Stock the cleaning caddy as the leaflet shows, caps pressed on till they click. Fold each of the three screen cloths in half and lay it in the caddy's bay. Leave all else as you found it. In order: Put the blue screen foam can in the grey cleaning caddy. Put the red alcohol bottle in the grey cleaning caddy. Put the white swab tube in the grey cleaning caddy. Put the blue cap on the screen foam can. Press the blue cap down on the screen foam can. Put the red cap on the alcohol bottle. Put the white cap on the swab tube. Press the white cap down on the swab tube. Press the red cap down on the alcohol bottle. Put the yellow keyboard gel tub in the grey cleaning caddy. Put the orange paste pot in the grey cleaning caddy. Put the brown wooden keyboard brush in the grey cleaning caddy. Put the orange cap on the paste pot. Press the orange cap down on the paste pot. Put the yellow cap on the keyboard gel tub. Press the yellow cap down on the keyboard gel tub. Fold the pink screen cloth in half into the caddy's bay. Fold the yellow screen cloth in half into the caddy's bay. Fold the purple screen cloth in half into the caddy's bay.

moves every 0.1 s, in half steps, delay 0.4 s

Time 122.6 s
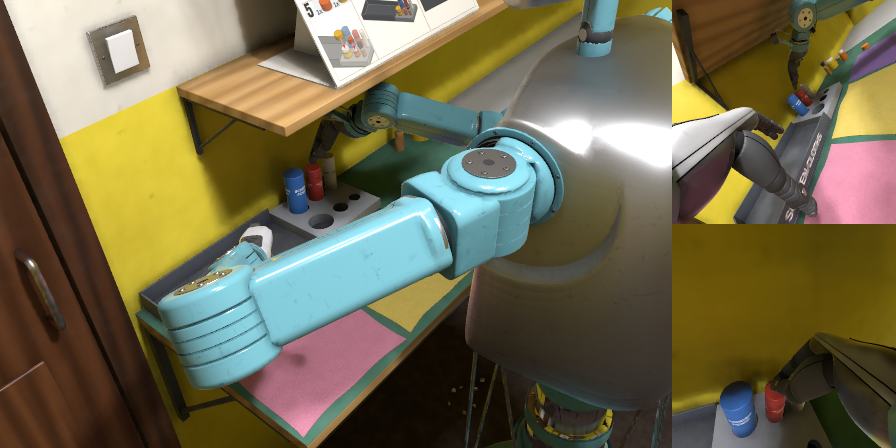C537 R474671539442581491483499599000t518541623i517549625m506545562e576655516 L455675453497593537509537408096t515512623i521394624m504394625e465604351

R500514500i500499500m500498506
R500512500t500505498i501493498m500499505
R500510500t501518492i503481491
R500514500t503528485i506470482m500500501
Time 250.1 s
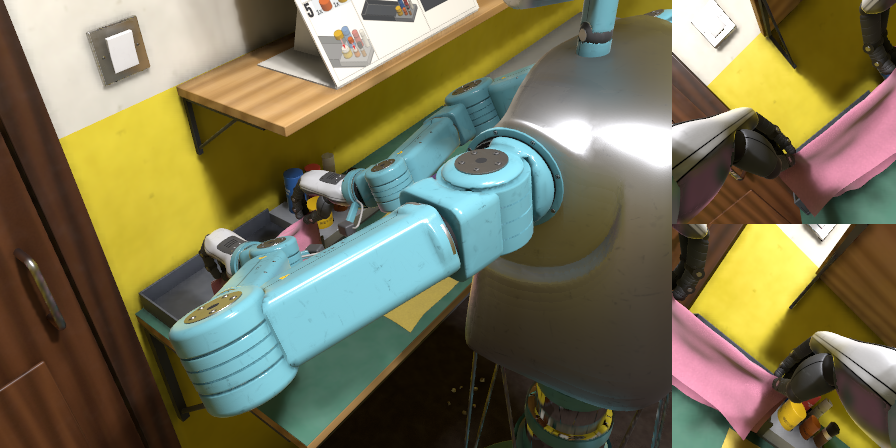C537 R472668480463589527434455560000t516544622i520559625m504559625e552636509 L440667445470589534566546440000t515456622i523445625m505446623e468606346

R467520532496498502500 L465520530504502498500e484508534
R467522530496498504500 L467522530e484506534
R469524530498498504500 L469524528504502500500
R469526530498498504500 L469526528504502500500
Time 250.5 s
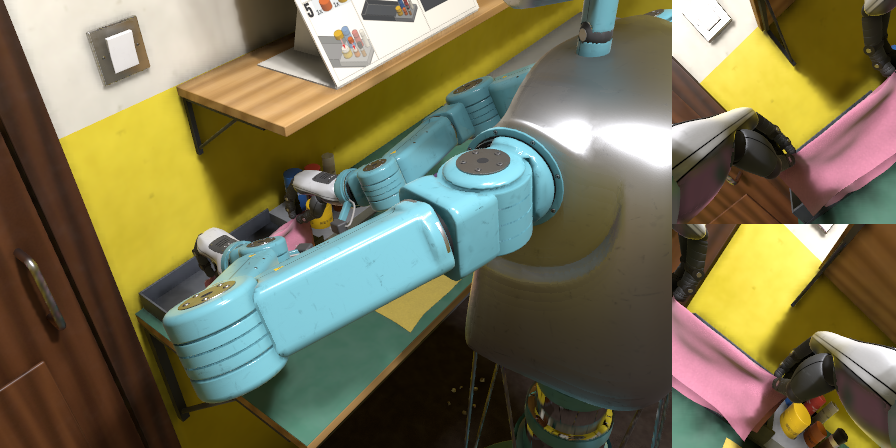C537 R468670484462589526434455560000t516544622i520559625m504559625e553636511 L436670449471589536566545440000t515456622i523445625m505446623e465606351

R469528528498498504500 L469528526504500500500
R471530527498498504500 L469530526504500500500
R473530525 L471528525504502500500
R475528525498498502500 L472528523504502498500
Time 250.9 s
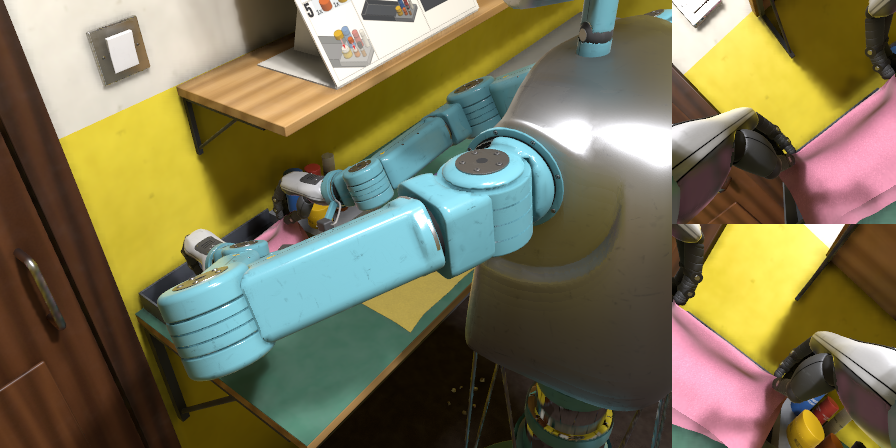C537 R461674490460589524434454560000t516544622i520559625m504559625e553636511 L429674455473589538565546440000t515456622i523445625m505446623e462608358

R474528523498498504500 L474528523
R476528523498498504500 L476528521502502498500
R478526521498498502500 L478526521
R480524518e490496485 L478526519502502500500
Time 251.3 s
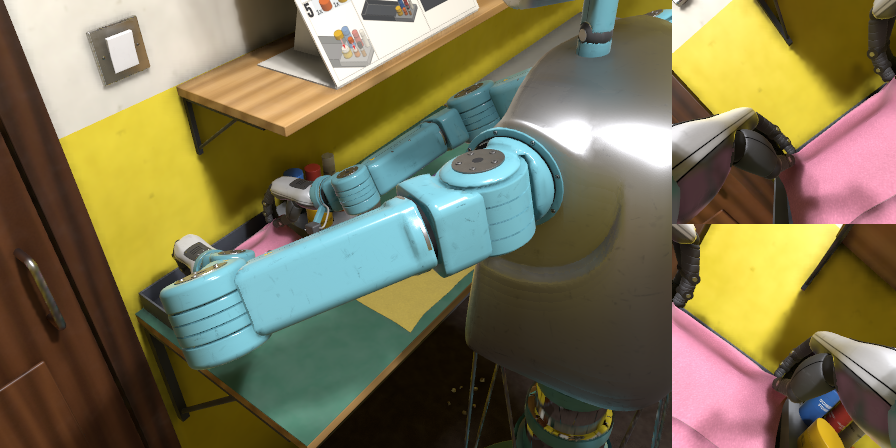C537 R455681496458588522435453560000t516544622i520559625m504559625e553637509 L422680461474588541565547440000t515456622i523445625m505446623e460612365

R480522518498500502500e490494483 L480524518502500500500
R480520518 L480520516502500498500
R482520518498498500500 L482518516
R484520516498498500500 L482518516e501516526
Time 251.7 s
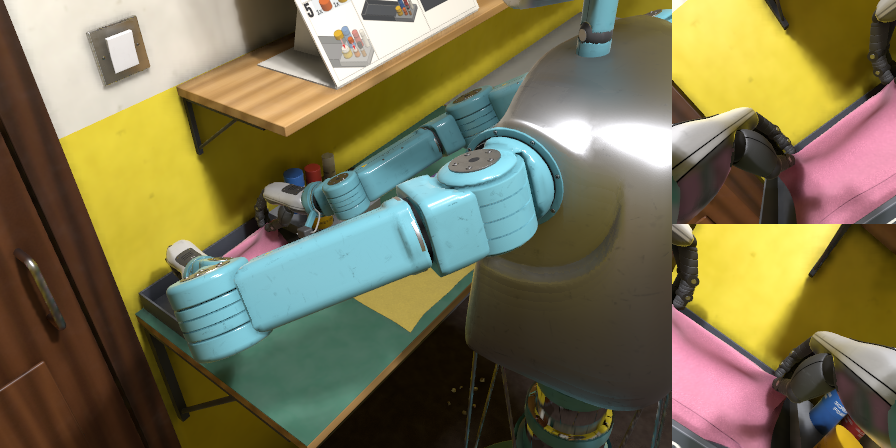C537 R450686501456587521435453559000t516544622i520559625m504559625e552638506 L417686465476588542565547440000t515456622i523445625m505446623e459617371

R484518516 L484518516e501514526
R485514512 L485514514502500500500e502514522
R491510509 L489512509
R494506505 L492506505
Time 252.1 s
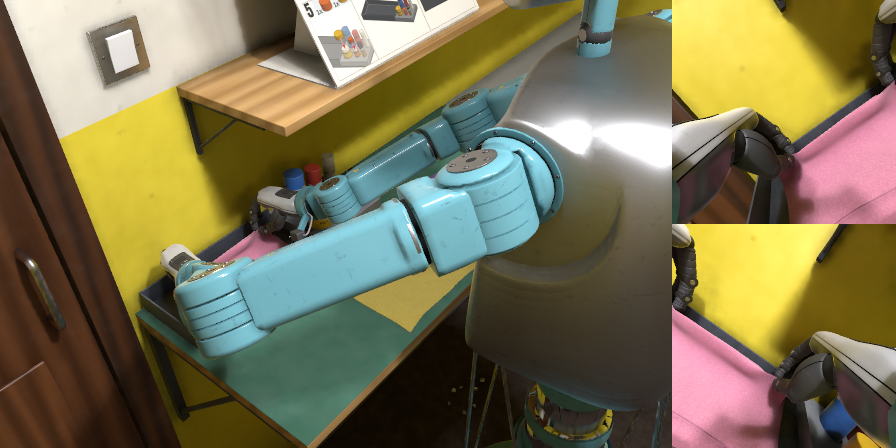C537 R446691505455587519435453559000t516544622i520559625m504559625e550638502 L413691469477587543565547440000t515456622i523445625m505446623e459621376

hold
L500502500
hold
R500500502 L500500500
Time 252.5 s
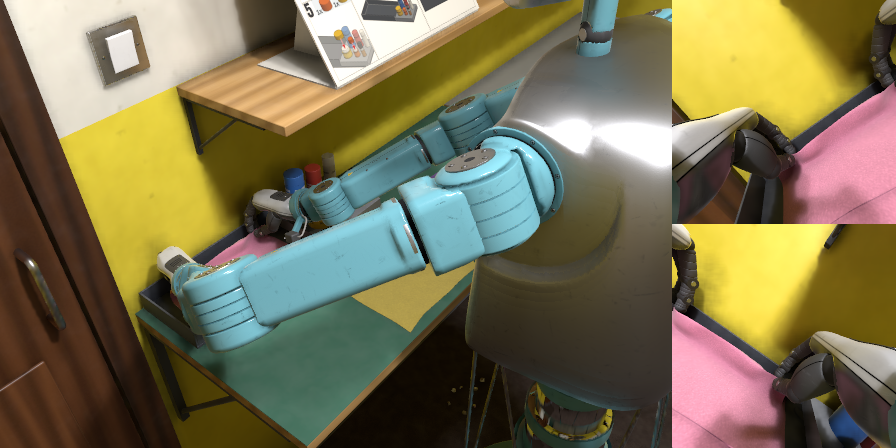C537 R443694507455587519435453559000t516544622i520559625m504559625e548637496 L410694472478587544565547441000t515456622i523445625m505446623e460624381

hold
hold
Rt501515493i500487495 Lt503483493
R500498500t501514495i500488496m500495498 L500498500t502491496i498508496m500501500
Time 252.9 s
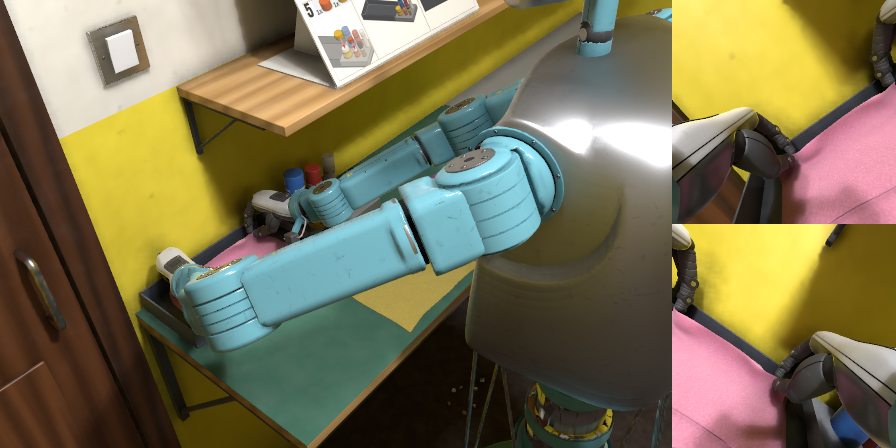C537 R442694508455587519435453559000t516544622i520559625m504559625e547637495 L410694472478587544565547441000t515456622i523445625m505446623e460625381

R502496498t501508497i500492497m500497499 L502496498t501504500i498499499m500496501
R502494498t499497500i500498499m500500499 L502496498t500509502i499496500m500495502
R502494498t499487502i500504500m500504500 L502494498t501515502i499491501m500491502
R502494498t499489502i500502500m500502500 L502494500t500511502i500494501m500495501
R502496498t499486502i500507501m500506501 L502494498t500509501i500493501m500494501
R502494500t500494501i500503501m500502501 L502494498t500502500i500498500m500498500
R502490500t500494500i500505500m500505500 L502490498t500504500i500496500m500496500
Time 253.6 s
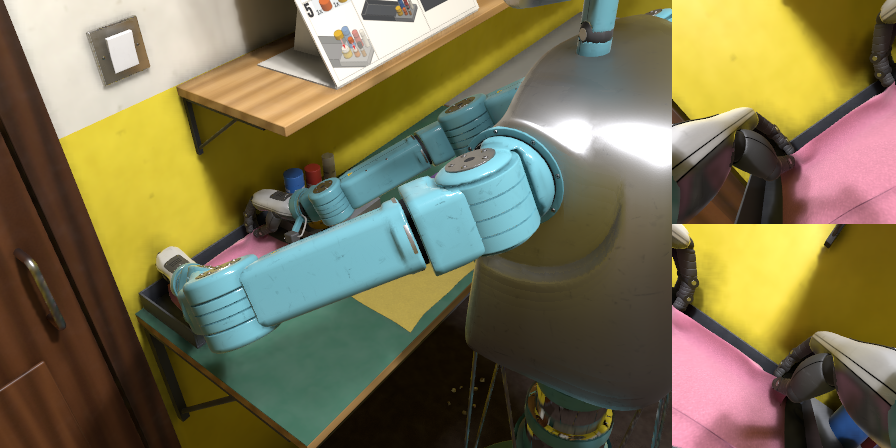C537 R443694508455587519435453559001t516543622i521559625m504559625e548637496 L410694472478587544565547441001t515459622i521444624m504443624e460624381

R502484498t500499500i500502500m500502500 L502484498t500501500i500499500m500498500
R502480496t500497500i500504500m500504500 L502478498t500504500i500497500m500496500
R502476498i500502500m500502500 L502474498t500502500m500498500
R504474498t500496500i500504500m500503500 L506474497t500503500i500496500m500497500
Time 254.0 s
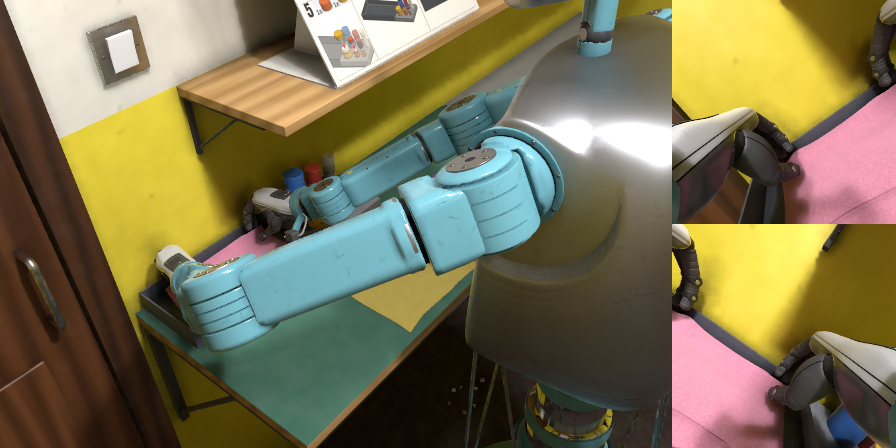C537 R443693507455587519435453559019t515530625i521564625m504564625e548637498 L410692471478587544565547441020t515471624i521436626m504436626e460623380

R507472493498500500500t500498500i500501500 L508472495i500498500
R517470486496500496500t500496500i500504500m500504500 L517472486496500496500t500504500i500496500m500497500
R526470477493500495500t500498500i500502500m500502500 L524470477493500493500t500502500i500498500
R531472472493500493500t500496500i500504500m500504500 L529470473493502493500t500504500i500496500m500496500
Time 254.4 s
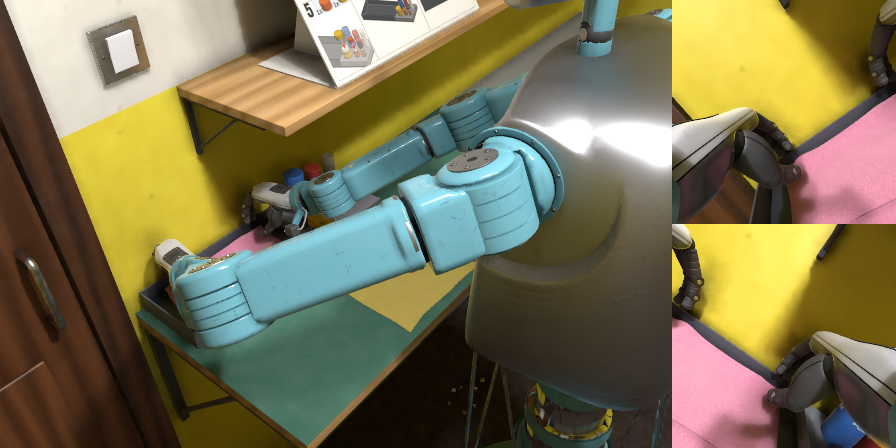C537 R443689507455587519435453559025t515527625i521567625m504567625e549636501 L411688471478587544565547441026t515474624i521433625m504432625e459620378

R531472472493500491500t500498500i500502500m500501500e507490529 L531472470493500493500t500502500i500498500m500498500e499452472
R525476475495500492500t500496500i500503500m500503500e504488522 L525478475493500493500t500504500i500497500m500497500
R518484484495500494500 L520484482495500494500
R511492491m500502500 L511492491498500496500
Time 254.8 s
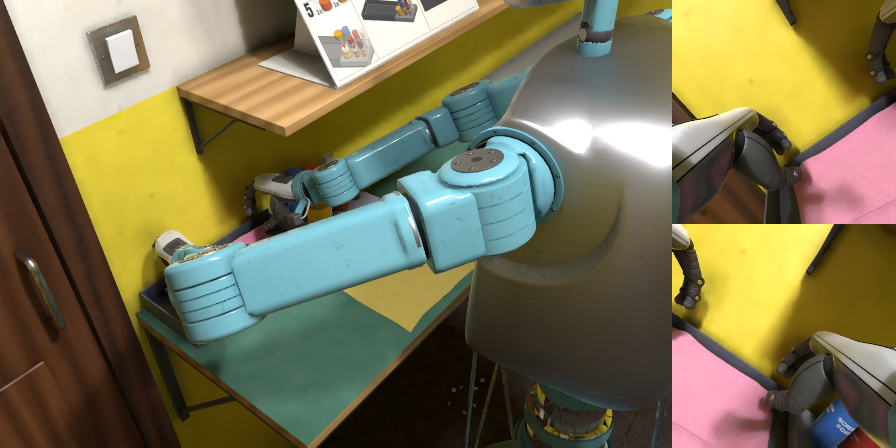C537 R447682504456588516434456561032t515524625i521570625m504571625e551635507 L414682468480588542566544440032t515477624i521429625m504430625e458613374

Ri500501500
hold
hold
hold
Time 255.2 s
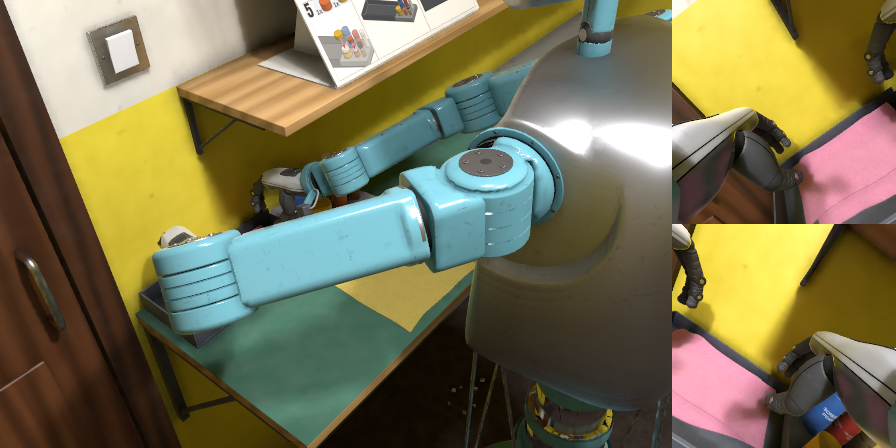C537 R452678499460591513432462562038t515520625i521573625m504573625e553634512 L419678463484591538568538438038t515480624i521426626m504426625e458605369

R508500495500500498500m500501500 L508500495498500498500i500499500m500499500
R517500490500500496500t500498500i500502500m500502500 L517500490496500498500t501502500i500498500m500498500
R530500483497500494500 L532500482494500497500
R544500475495502490500i500502500m500502500 L546500475491500495500t500502500i500498500m500498500e507496475
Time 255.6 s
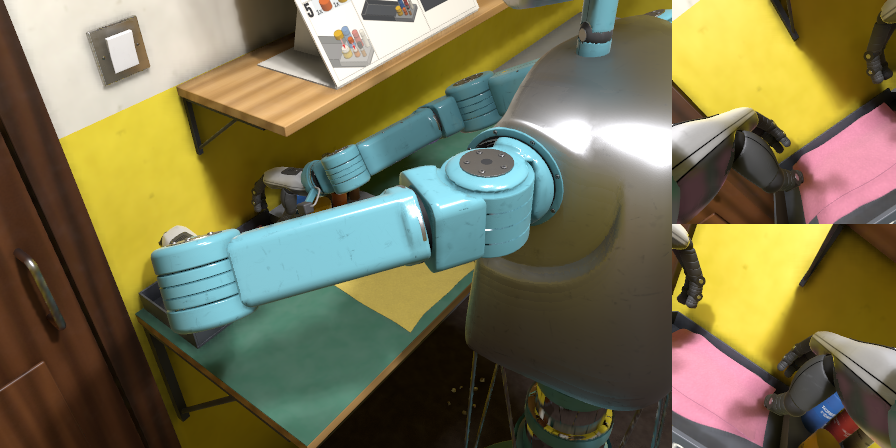C537 R453677498461591512432463563040t515519625i521574625m504574625e553634512 L420677463484591538569538438040t515481624i521426626m504426625e458605369

R557500468495502489500t500497500i500502500m500502500 L559498469489498495500t500503500i500498500m500498500e510498467
R567500467495502487500i500502500m500502500 L567500467487498493500i500498500m500498500e512502464
R572502474495502487500t501497500i500503500m500502500 L572504474487498493500t500503500i500498500m500497500e509500473
R573506484495502487500i500502500m500502500 L575506486487500493500i500498500e503498492
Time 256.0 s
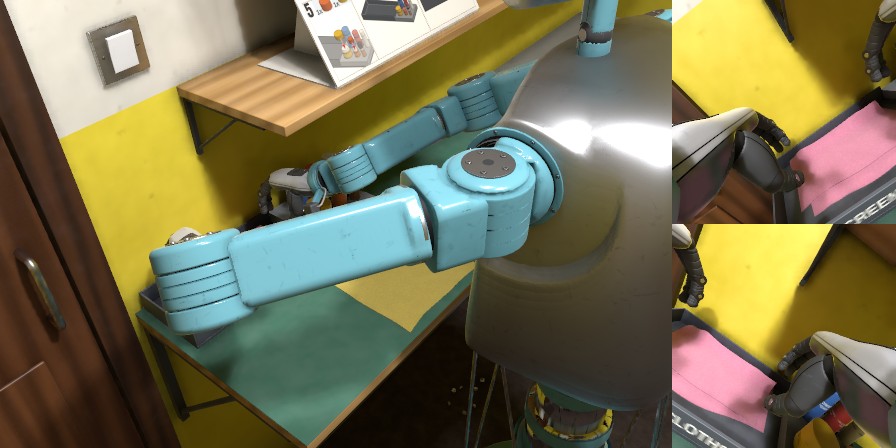C537 R458677495464593511431465563043t515518625i521576625m504576625e554634513 L425677460486593535569534436043t515482624i521424626m504424625e458603367

R576512498495500487500 L578510499489500493500e495498513
R579514509495500489500t500499500 L580514511489500493500
R581516519497500488500e545506543 L581516519489500493500
R581518523495502489500e547504543 L581516523489500493500
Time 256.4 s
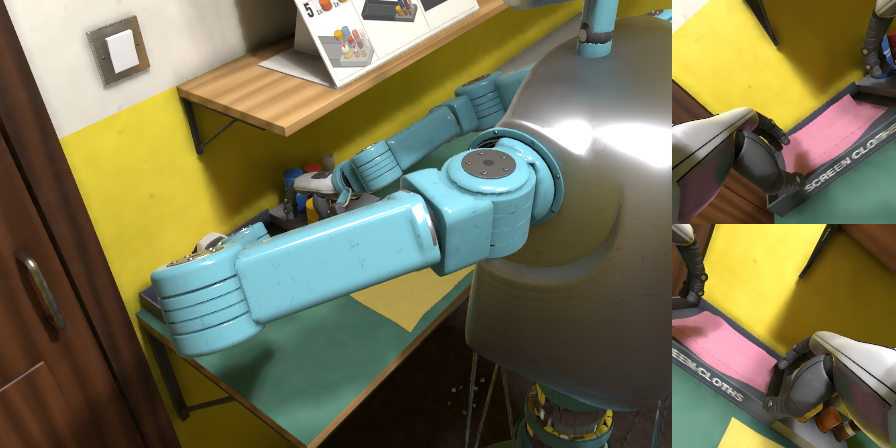C537 R472678489472596508429474565048t515515625i521578625m504578625e558636517 L439678453489596526571526435048t515485624i521422626m504421626e461603360

R581518525495502489500 L583518525491498493500
R581518523495500489500 L583518525491498495500
R577520524497500490500 L579518526491500495500e490516576
R573522522497500490500 L575522522491500495500e494516577
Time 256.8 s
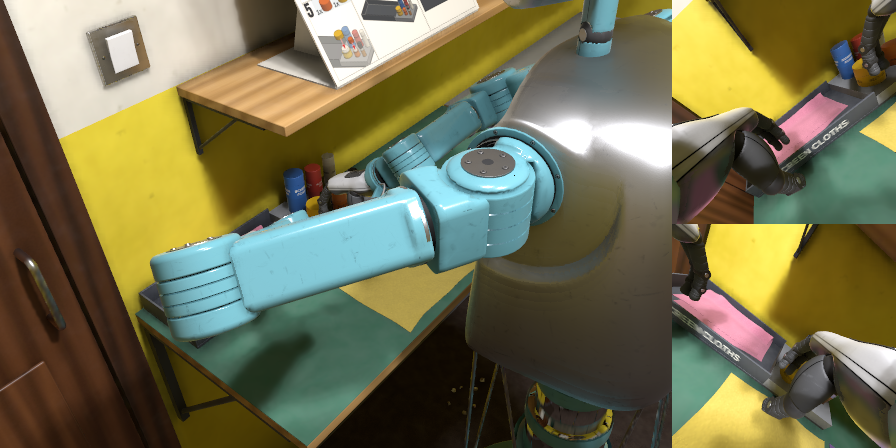C537 R489681491480598505427482566050t515514625i521579625m504579625e566639525 L456681455494598519572517433050t515485624i521421626m504420626e459604366

R569526521497500490500 L569526521491500495500
R564528519495500492500 L567528521493500495500
R562530517495500492500 L562530519493500495500
R560530518497500492500e550498519 L560530518494500497500
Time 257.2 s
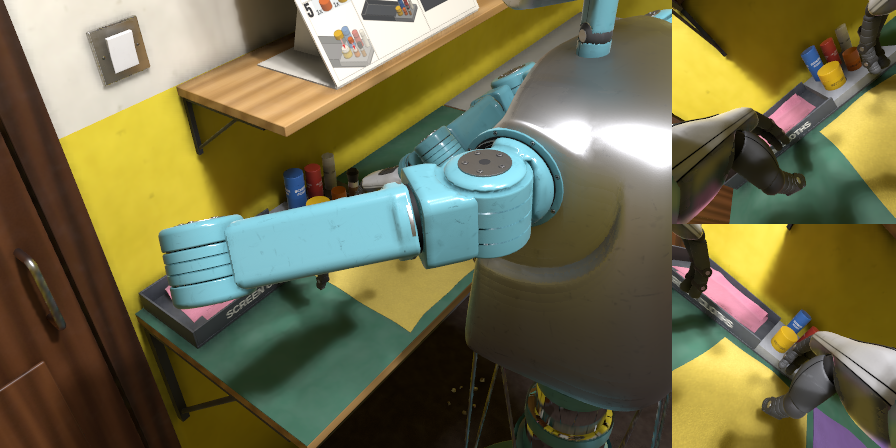C537 R506685496487599501427489567050t515514625i521579625m504579625e578640533 L473684460498599512574510433050t515485624i521421626m504420626e456608380

R554528516497500494500e546496517 L554528516496500496500
R546524513497502494500e540496514 L546524513496500496500
R531518511 L533518510
R521512506498500498500 L521510506498500498500
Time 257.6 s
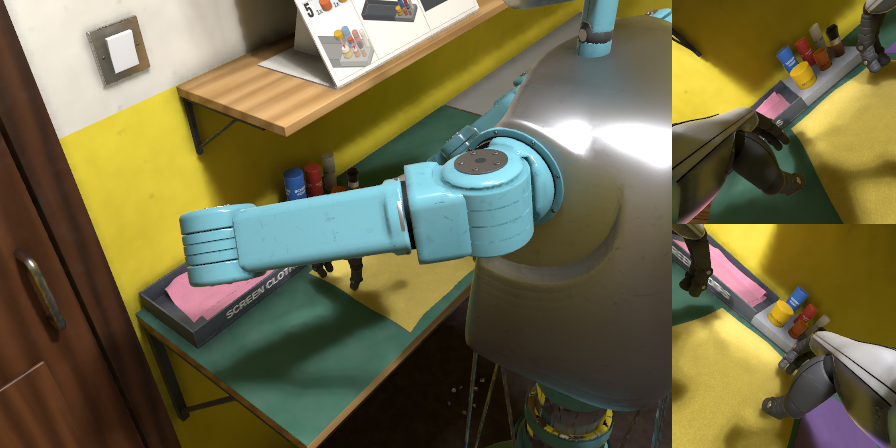C537 R520691500493600498426496567050t515514625i521579625m504579625e590642537 L487690464501600507574504433050t515485624i521421626m504420626e457614394

R510506503 L510504503
L502502502
hold
hold
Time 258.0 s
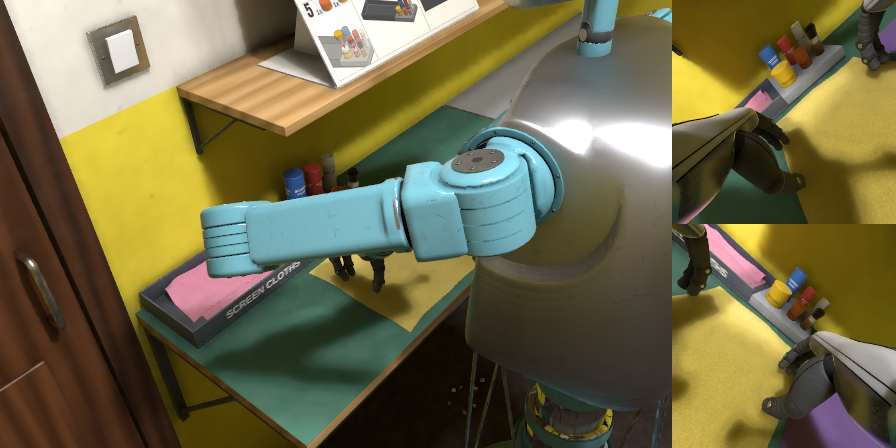C537 R529695502495600497426499568050t515514625i521579625m504579625e599641540 L496695466503600504574501433050t515485624i521421626m504420626e460620404

hold
R500504500 L500504500
R500508502 L502508502
R502514504 L502512504
R503516506 L502516504e503504510
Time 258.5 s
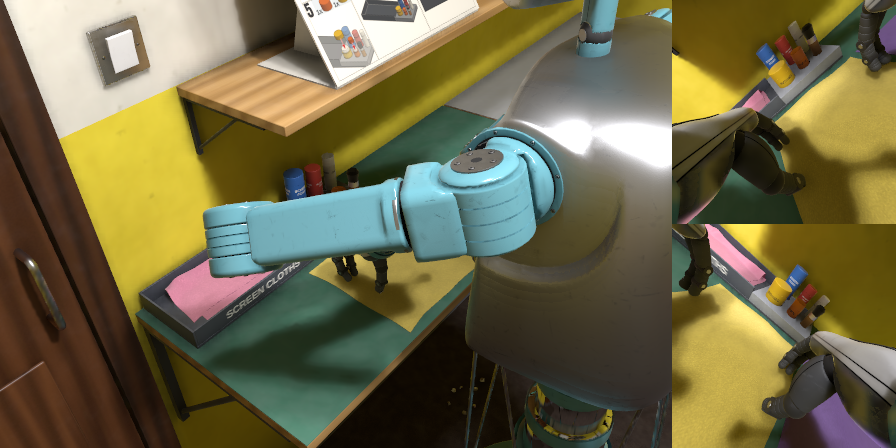C537 R529696502496600496426499568050t515514625i521579625m504579625e600641540 L497696467503600504574500433050t515485624i521421626m504420626e461620405

R502516504 L502516504
R502512504 L502512504
R502510502 L500510502
R500510500 L500510500
